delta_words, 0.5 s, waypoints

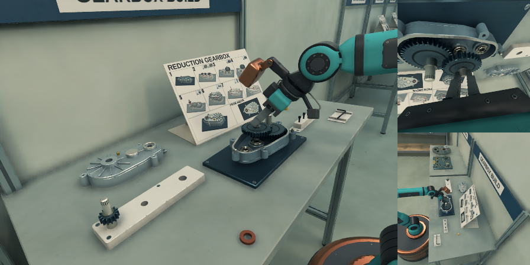R 148 270 627, -56 75 34, -52 0 -85, 15. Camera 382, -4 42 91, 100 8 0

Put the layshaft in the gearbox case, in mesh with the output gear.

R down 8 near 1 tipaway 0 close 14
